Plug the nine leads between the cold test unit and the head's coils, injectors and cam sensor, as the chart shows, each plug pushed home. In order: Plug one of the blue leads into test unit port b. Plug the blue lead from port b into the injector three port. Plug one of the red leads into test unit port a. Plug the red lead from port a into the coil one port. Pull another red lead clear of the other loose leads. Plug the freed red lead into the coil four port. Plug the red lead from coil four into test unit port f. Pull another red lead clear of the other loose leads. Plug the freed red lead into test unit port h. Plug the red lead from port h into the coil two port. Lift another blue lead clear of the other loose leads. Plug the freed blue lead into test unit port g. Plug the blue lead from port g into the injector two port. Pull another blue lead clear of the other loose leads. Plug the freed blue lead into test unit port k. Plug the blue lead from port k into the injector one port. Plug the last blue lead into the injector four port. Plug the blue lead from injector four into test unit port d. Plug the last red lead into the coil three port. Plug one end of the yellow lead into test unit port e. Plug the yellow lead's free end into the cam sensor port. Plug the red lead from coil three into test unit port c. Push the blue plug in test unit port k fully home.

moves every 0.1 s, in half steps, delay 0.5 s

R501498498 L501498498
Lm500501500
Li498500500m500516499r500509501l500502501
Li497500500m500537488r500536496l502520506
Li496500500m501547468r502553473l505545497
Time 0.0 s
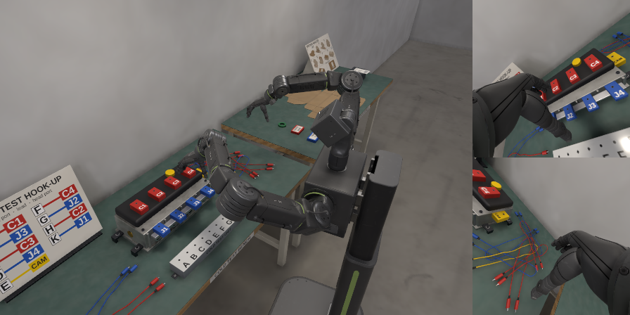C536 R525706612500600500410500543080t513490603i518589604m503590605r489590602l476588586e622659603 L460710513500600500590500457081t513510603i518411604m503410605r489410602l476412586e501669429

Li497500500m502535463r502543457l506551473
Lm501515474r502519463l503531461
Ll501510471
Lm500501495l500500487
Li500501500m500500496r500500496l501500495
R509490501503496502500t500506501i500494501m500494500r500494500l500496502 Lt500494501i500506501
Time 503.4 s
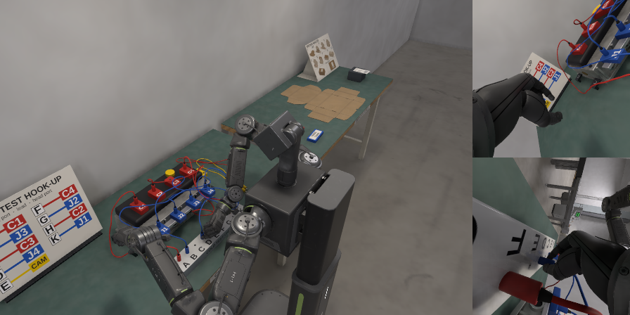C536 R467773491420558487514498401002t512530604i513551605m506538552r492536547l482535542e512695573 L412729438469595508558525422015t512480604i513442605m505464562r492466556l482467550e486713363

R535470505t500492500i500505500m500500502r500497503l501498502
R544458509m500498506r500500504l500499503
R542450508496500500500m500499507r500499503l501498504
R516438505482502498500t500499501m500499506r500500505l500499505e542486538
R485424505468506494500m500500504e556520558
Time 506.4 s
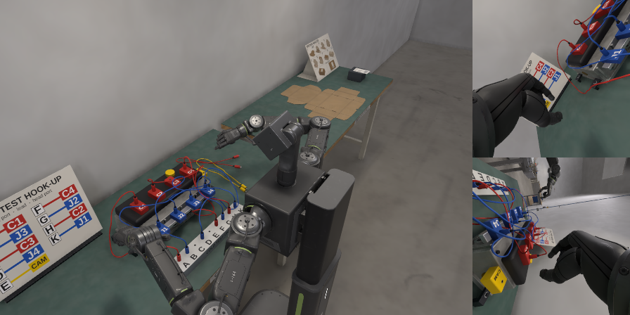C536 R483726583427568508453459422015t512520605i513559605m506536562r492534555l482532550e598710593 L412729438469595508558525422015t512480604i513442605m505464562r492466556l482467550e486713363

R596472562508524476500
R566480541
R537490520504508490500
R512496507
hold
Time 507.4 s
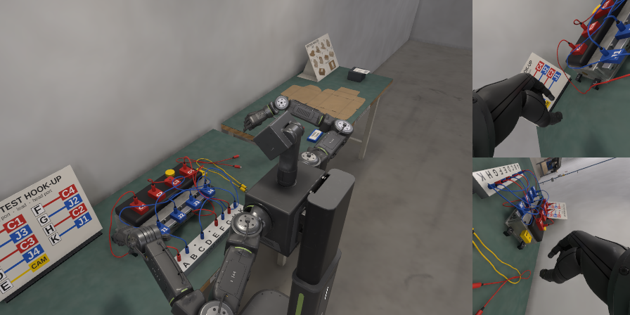C536 R513720608450581530428479434015t512520605i513559605m506536562r492534555l482532550e615708584 L412729438469595508558525422015t512480604i513442605m505464562r492466556l482467550e486713363

B497485493
B494473488
B491463484
B489454480
B487447476
B486441473
B485436472
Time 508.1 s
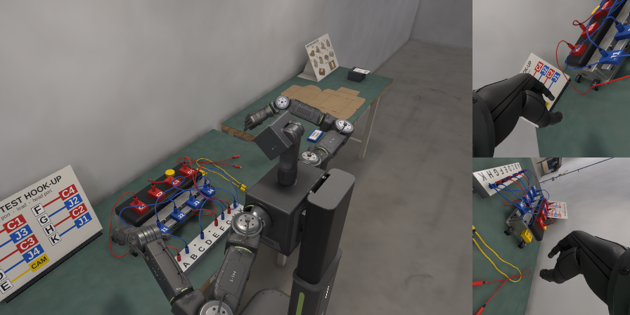C536 R517719610451581531427480435015t512520605i513559605m506536562r492534555l482532550e621708586 L414730442470595508557525422015t512480604i513442605m505464562r492466556l482467550e488713368

B484434471
B484435471
B484437472
B485440473
B487446476
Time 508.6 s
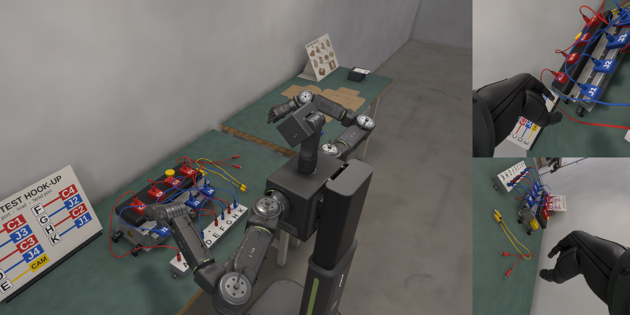C536 R551719631453581535422480441015t512520605i513559605m506536562r492534555l482532550e655708599 L434729472470595511550525417015t512480604i513442605m505464562r492466556l482467550e503713393

B489454479
B491463483
B494473488
B497483493
hold
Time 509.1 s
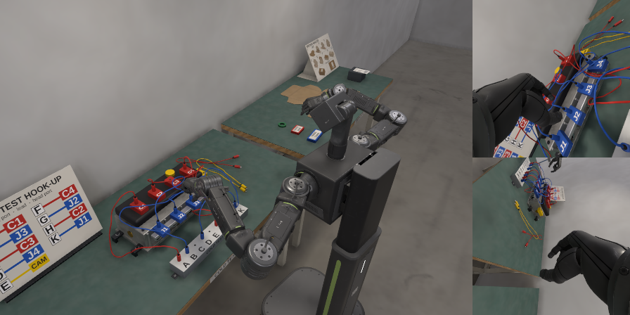C536 R596720652457581539416479449015t512520605i513559605m506536562r492534555l482532550e693708609 L463729506471595514541525412015t512480604i513442605m505464562r492466556l482467550e521713420

hold
hold
hold
hold
L506500525503500495500
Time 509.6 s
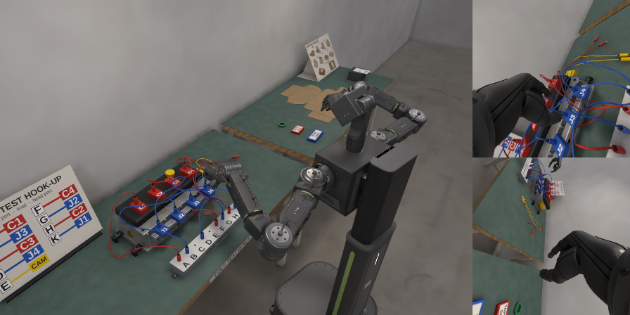C536 R616720660458581541414479453015t512520605i513559605m506536562r492534555l482532550e708708612 L476729520472595515537525410015t512480604i513442605m505464562r492466556l482467550e529713429

L505504553506500490500
L506510589509498482500
L507516613511498479500
L510522631509498478500
L513526638509498478500
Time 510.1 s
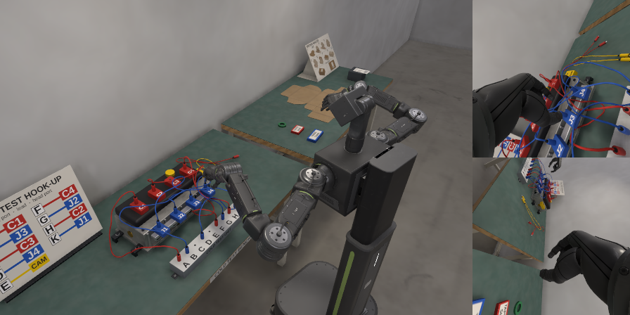C536 R616719660459581541414480453015t512520605i513559605m506536562r492534555l482532550e708708612 L476729521472595515537525411015t512480604i513442605m505464562r492466556l482467550e529713430

L512530639509498478500
L513532638509498478500
L513534638509498478500
L513536638508496479500
L513538638508496479500e441502621
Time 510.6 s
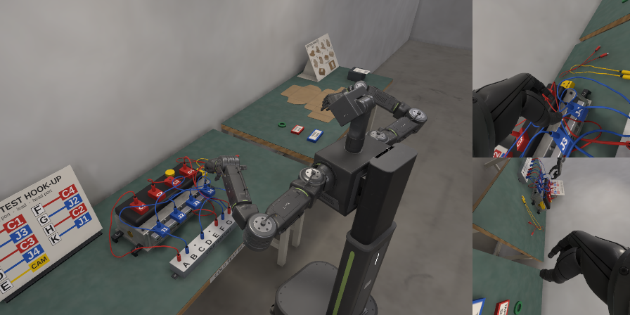C536 R616719660459581541414480453015t512520605i513559605m506536562r492534555l482532550e708708612 L477732538483597520541525412015t512480604i513442605m505464562r492466556l482467550e516710439

L513540638508496479500e451504625
L512542637508498479500e458508627
L513544635505498480500e469512629
L511546634505496480500
L513546635505496480500
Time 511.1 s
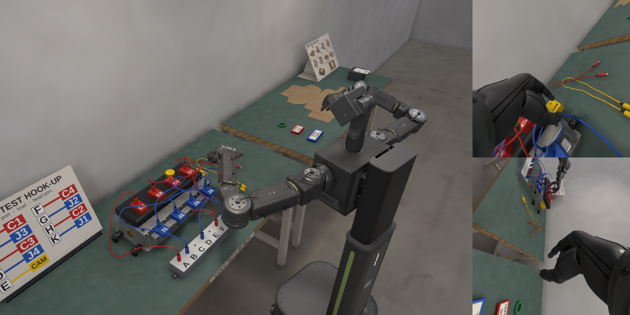C536 R616719660459581541414480454015t512520605i513559605m506536562r492534555l482532550e708708612 L481739569500597524546522414015t512480604i513442605m505463562r492466556l482467550e497709466

L512550632505496480500
L513554631505496477500
L514558629505496477500
L515562627503494476500
L517570621501494475500
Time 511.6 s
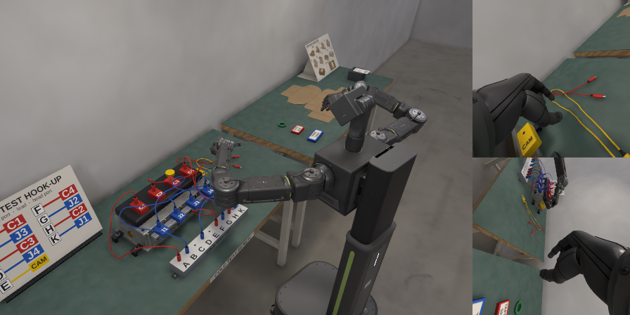C536 R616720660459581541414480454015t512520605i513559605m506536562r492534555l482532550e709708611 L484748598515595528551517416015t512480604i513442605m505463562r492466556l482467550e491712493

L517576612501494475500
L515576589500494477500
L513570562501494479500
L508548533
L503526514
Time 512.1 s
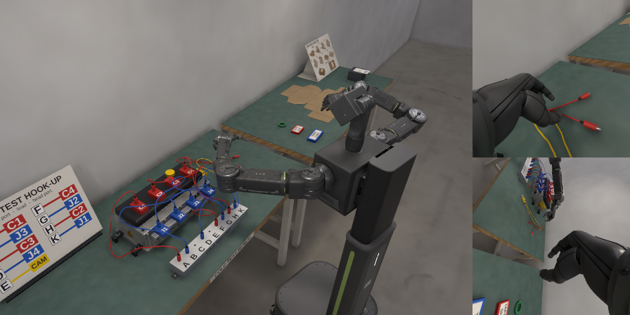C536 R616720660459581541414480454015t512520605i513559605m506536562r492534555l482532550e709708611 L487759622528591529555510417015t512480604i513442605m505463562r492466556l482467550e493717514

hold
hold
hold
hold
L510508504503502495500
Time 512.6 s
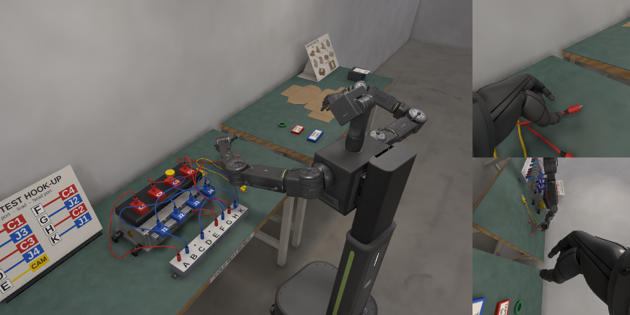C536 R616720660459581541414480454015t512520605i513559605m506536562r492534555l482532550e709708611 L491773640542586530558500419015t512480604i513442605m505463562r492466556l482467550e503727535

L519518512508506491500
L528532520510508487500
L528540522511510486500
L526540519507508488500
L520538510
L516536505502502497500
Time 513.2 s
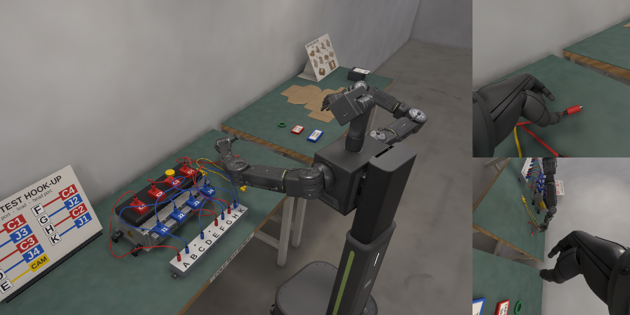C536 R616720660459581541414480453015t512520605i513559605m506536562r492534555l482532550e709708611 L491774641543585531558500419015t512480604i513442605m505463562r492466556l482467550e504728535

L511532502
L509524501
L503512499
hold
Lt500496500i500504500
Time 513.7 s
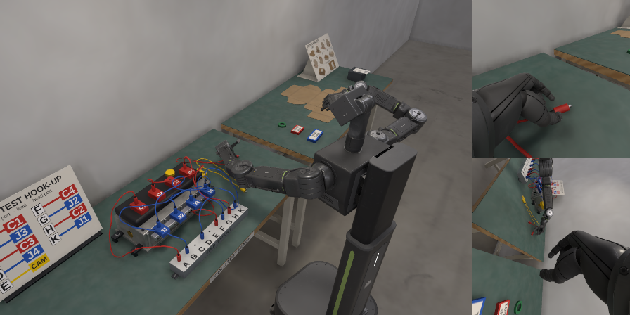C536 R616720660459581541414480454015t512520605i513559605m506536562r492534555l482532550e709708611 L496782645552579532553500415015t512480604i513442605m505463562r492466556l482467550e510735541

Lt500488497i501512497m500500498r500500498l500499498
Lt501480494i502519494m500500497l500500498
Lt501481494i503520493r500500497l501500498
Lm500500497l501500498
Lt500485495r500500498
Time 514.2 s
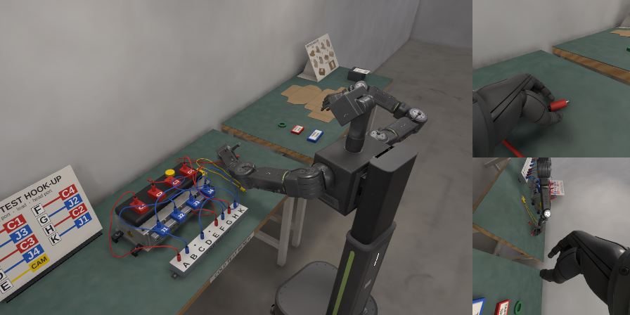C536 R616719660459581541414480453015t512520605i513559605m506536562r492534555l482532550e709708611 L498785645552579533553500415015t513480604i513442605m505463562r492466556l482467550e512737543

Lt500484495i501516494m500500497r500500498l500500498
Lt500484494r500500498l500500498
Lt500483494i501517493m500500497r500500498
hold
L501498498i500518492m500500498r500500498l500499499
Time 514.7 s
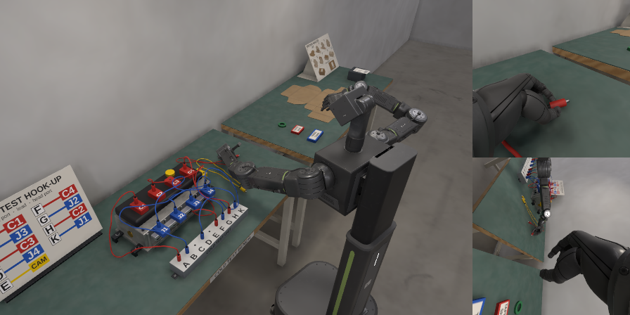C536 R616720660459581541414480453015t512520605i513559605m506536562r492534555l482532550e709708611 L498786646552579533553500415002t515471603i515450604m505463559r492466553l483467547e512737543

L501488498
L501474498e488480493
L500456496t501482493m500499499r499499499l500499499
L500440496t500488496i502512496
L501440494t500494498i501507498r500499499
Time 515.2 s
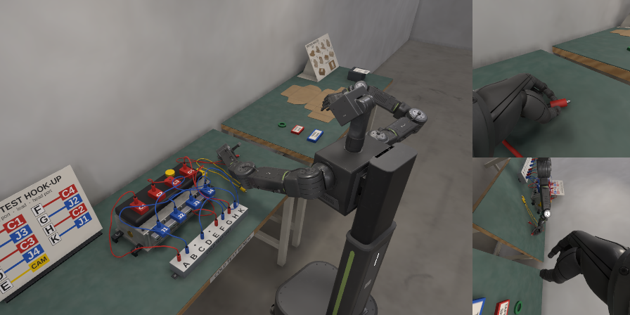C536 R616720660459581541414480453015t512520605i513559605m506536562r492534555l482532550e709708611 L498786646552579533553500415001t515470603i518450605m505463554r492466550l482467545e512737543

L502448497r500499499
L502466497t501491497i502509497
L501482498t501493498i501507498r500499499
hold
hold
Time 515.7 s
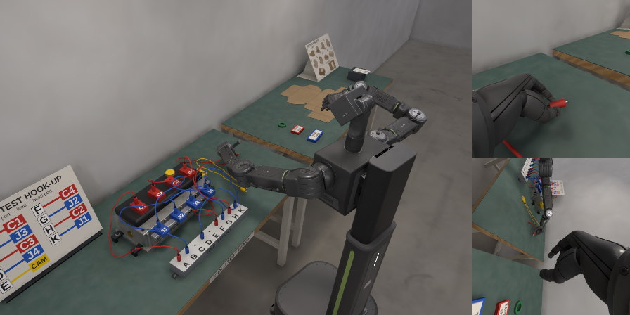C536 R616720660459581541414480453015t512520605i513559605m506536562r492534555l482532550e709708611 L498779646552579533553500415003t513471603i513450604m505463553r491465548l482465543e509732540

hold
L500472496502500504500
L500442493502500508500
L496410488503498514500
L494390482504498517500t501491498i501509498
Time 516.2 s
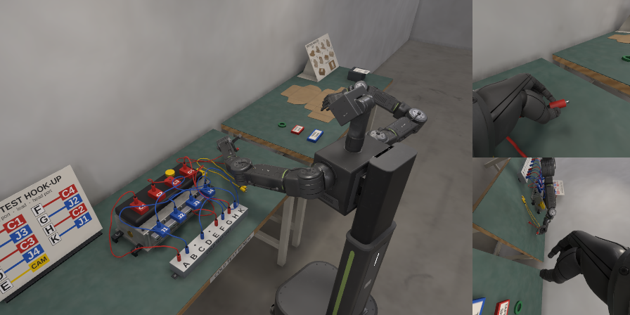C536 R616720660459581541414480453015t512520605i513559605m506536562r492534555l482532550e709708611 L498774646552579532553500415004t513472603i513449604m505462553r492464547l482465543e507730540

L487376471505498522500t502489497i502511497e463426458
L481370462503498525500t502487495i502513495
L474368451504498528500t502485495i503515494
L468372442503498530500t502483494i503517493
L461380431500498533500t502481492i503518492
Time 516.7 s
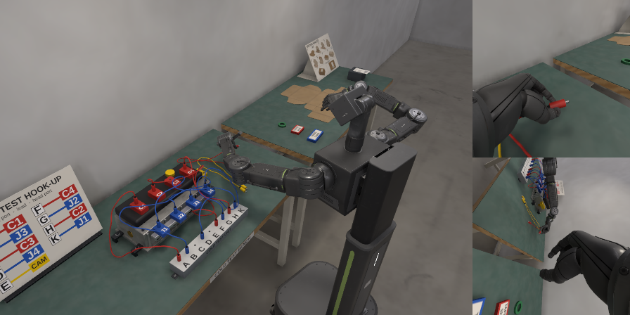C536 R616720660459581541414480453015t512520605i513559605m506536562r492534555l482532550e709708611 L497765645548581534554504416004t513472604i513449605m505462553r492464547l482465543e503724536

L454388422499498535500e477438434
L448398413498498537500t503480492i504520492e480442426
L445408407496496537500i504520491
L440420399493496538500
L436428394492496540500
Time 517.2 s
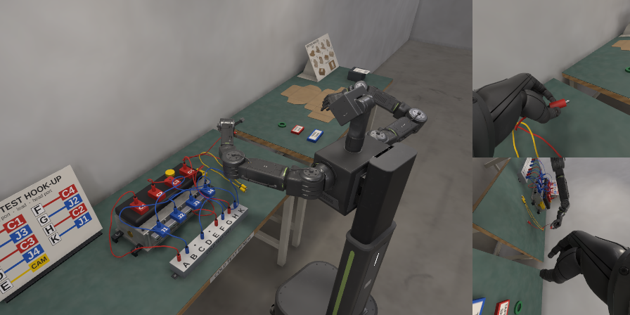C536 R616720660459581541414480453015t512520605i513559605m506536562r492534555l482532550e709708611 L492739637531588537553516417003t513471604i514450605m505463552r492464547l482465543e496709525

L433438392489496540500
L429448390486494541500
L429458387484494542500e500482425
L427466386482492541500e503488424
L426476384480492539500e505492423
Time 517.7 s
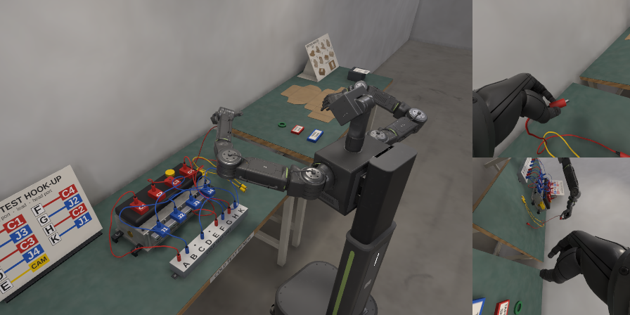C536 R616720660459581541414480453015t512520605i513559605m506536562r492534555l482532550e709708611 L481721622508593536550528418002t514471604i513450605m505463552r492464547l482465543e493700512

L425484382478492538500
L425494382474492538500
L425502385472492537500
L426514388470492538500
L426522388468490537500
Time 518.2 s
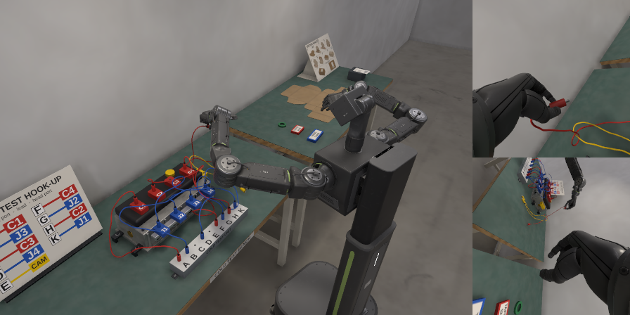C536 R616720660459581541414480453015t512520605i513559605m506536562r492534555l482532550e709708611 L466711600480594528544535417002t514471604i513450605m505463552r492464547l482465543e492696495

L430532393466490535500t501482493i503517493
L434542398463488533500t501488496i502511496
L439556408462488531500t501490497i502509497
L446568417461488528500t501492497i501508497e509516470
L453580431463488526500
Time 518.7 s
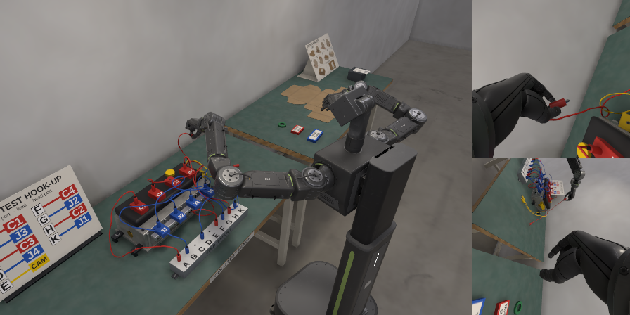C536 R616719660459581541414480453015t512520605i513559605m506536562r492534555l482532550e709708611 L448710574451587509539531414002t514471604i513450605m505463552r492464547l482465543e494699477

L464588445462490523500t501490497i501510497
L477584462467492519500t502487496i502512496
L488574478474492515500t502485495i502514495
L496548491483496508500t501491497i501508497
Lt501491498
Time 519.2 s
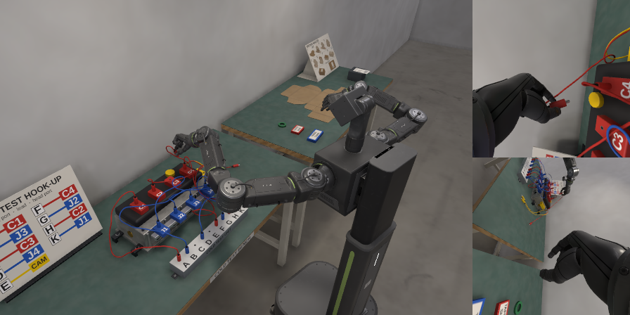C536 R616719660459581541414480453015t512520605i513559605m506536562r492534555l482532550e708708612 L434720554433573484540518410003t513472604i513450605m505463552r492464547l482465543e496703469

hold
hold
hold
L499504497501498503500
L499510497
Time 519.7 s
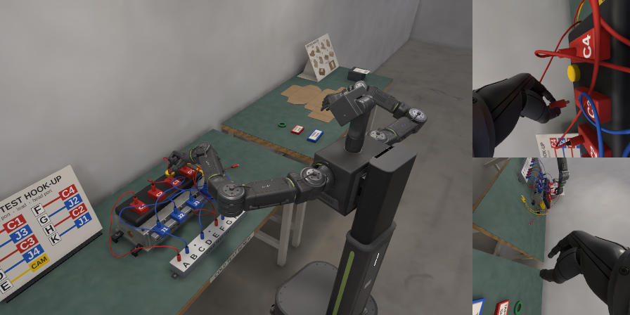C536 R616719660459581541414480453015t512520605i513559605m506536562r492534555l482532550e708708612 L429734547427560468544506410003t513472604i513450605m505463552r492464547l482465543e495706470

L499514497498500503500
L499516497498500503500
L499514497
L499512497
L501508498
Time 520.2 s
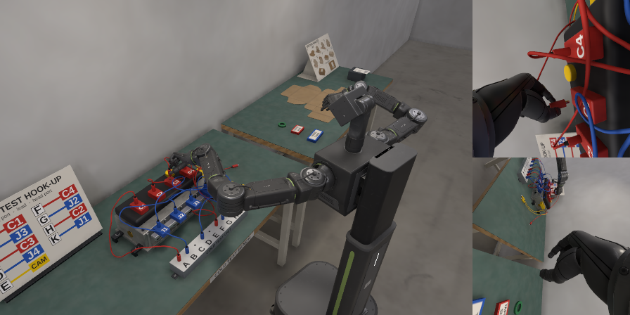C536 R616719660459581541414480453015t512520605i513559605m506536562r492534555l482532550e708708611 L429735547426559467544505410003t513472604i513450605m505463552r492464547l482465543e495706470

L501508498
L501508498
L501510498502500501500
L500510496t503490497i501510497
L500510496t504487496i502512496
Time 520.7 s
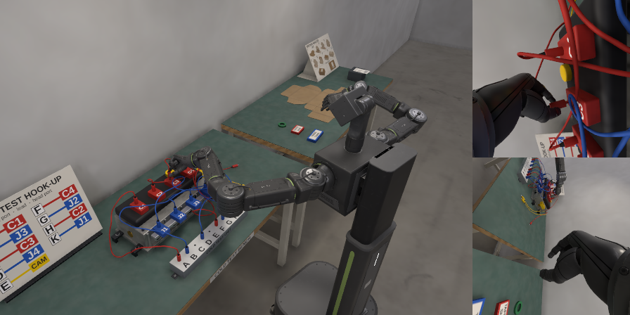C536 R616719660459581541414480453015t512520605i513559605m506536562r492534555l482532550e708708611 L429738547426557466544504410003t513472604i513450605m505463552r492464547l482465543e495707470

Lt505485495i503514495
Lt505484494i503516494
Lt505482492i503519492
L498506496t505480492i503521491
Lt505481492
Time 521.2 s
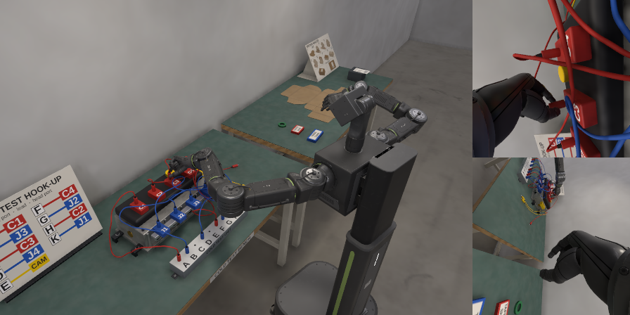C536 R616720660459581541414480453015t512520605i513559605m506536562r492534555l482532550e708708612 L429740547425557467544505410003t512471604i513450605m505463552r492464547l482465543e495708470

hold
Li504520491
L499506494t506476489i505525488
L499510494503500499500t506475488i505526487
L500512493t507474488
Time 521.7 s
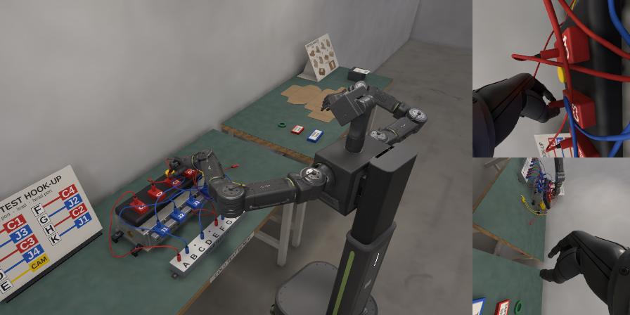C536 R616720660459581541414480453015t512520605i513559605m506536562r492534555l482532550e708708612 L429740547425557467544506410002t512470604i514449605m505462552r492464547l482465543e495708470

L499514494
L497514493502500501500
L495516492
hold
L496516495
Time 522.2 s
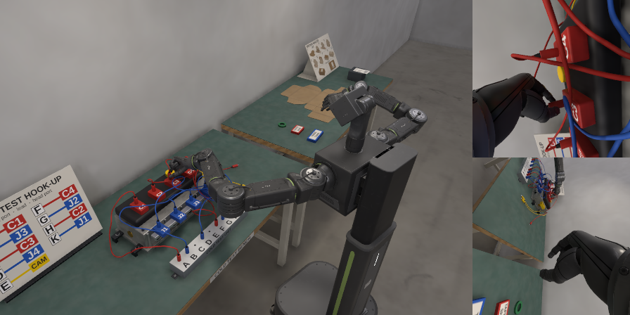C536 R616720660459581541414480453015t512520605i513559605m506536562r492534555l482532550e708708612 L429740547425557467544506410001t512470604i513450605m505462552r492464547l482465543e495708470

hold
L498516496
L499516494
L500514493
L501510491501500498500
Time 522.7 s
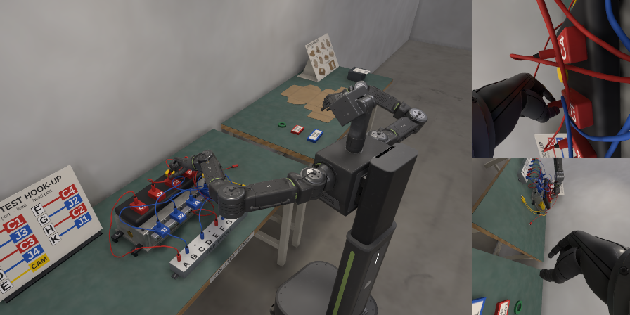C536 R616720660458581541414479453015t512520605i513559605m506536562r492534555l482532550e708708612 L429741547424557468544508410001t511470604i513449605m505462552r492464547l482465543e495708469

L499512490
L498512492t509476488
L497512493
hold
hold
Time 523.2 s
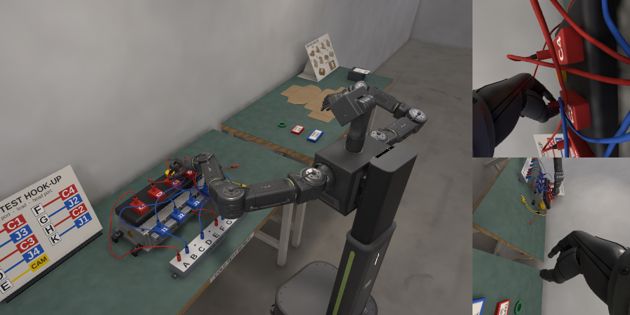C536 R616720660459581541414480453015t512520605i513559605m506536562r492534555l482532550e708708612 L429742547424557468544508410001t511470604i513449605m505462552r492464547l482465543e495708469

L499508497t507482492i504521491
L501504498500500500500t502494498i501508498
L503500499t500501500i500499500
L503496499i500499500
L503494499t501501500i500499500
L506492501t501502500i500498500
L517480506t501507500i500495500m500500501r500501501l500500501
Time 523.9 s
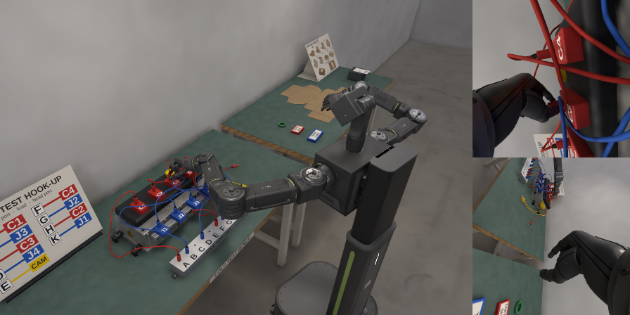C536 R616720660459581541414480453015t512520605i513559605m506536562r492534555l482532550e708708612 L429742547424557469544509410002t512470603i513448605m505462552r492464547l482465543e495709469

L530468512t501508501i500495500m500500502r500502503l500501503
L543456515i500497500m500500506r500501505
L549452516504502498500m500500506r500501504l500501504
L559448508512506491500m500500505l500501503
L567452495523510482500m500500502r500500502l500501503
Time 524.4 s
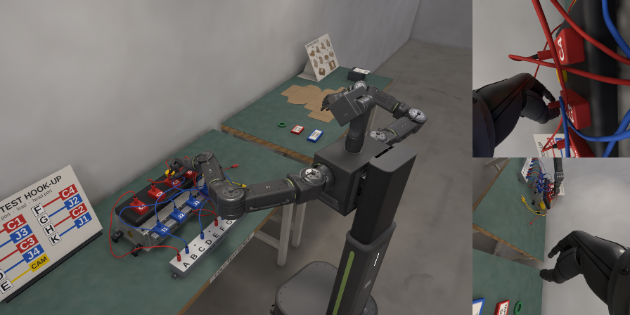C536 R616719660459581541414480453015t512520605i513559605m506536562r492534555l482532550e708708612 L430741547424557469544509410008t512473604i513444606m505462553r492464547l482465543e496708469

L574458475530514474500m500500502r500500502l501501502
L578470459533516469500l501500501
L577480444534516465500m500500502r500500502l500500501
L577490433532514463500
L578496424530514460500
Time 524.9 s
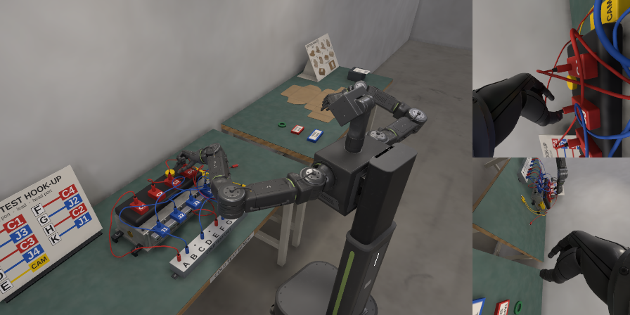C536 R616720660459581541414480453015t512520605i513559605m506536562r492534555l482532550e708708612 L440732550426562474541512410015t512480605i513441606m505463560r492466553l482467548e497707466

L582502417528512459500e584538406
L585502412525512456500e589544414
L587504410523512455500e592550423
L580502420518510459500
L570502433514508466500
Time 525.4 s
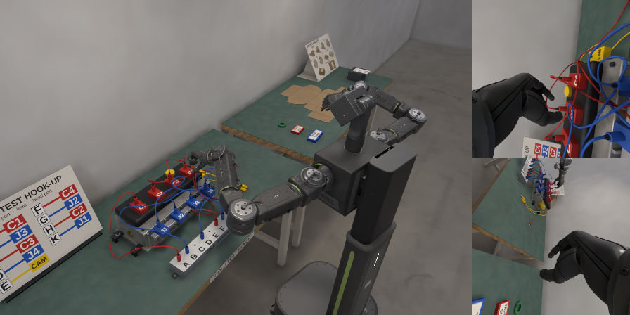C536 R616719660459581541414480453015t512520605i513559605m506536562r492534555l482532550e708708612 L455728541439579495536522410015t513480605i513441606m506463562r492466555l482467550e504709452

L548500457509506478500
hold
hold
hold
L501500498499500497500
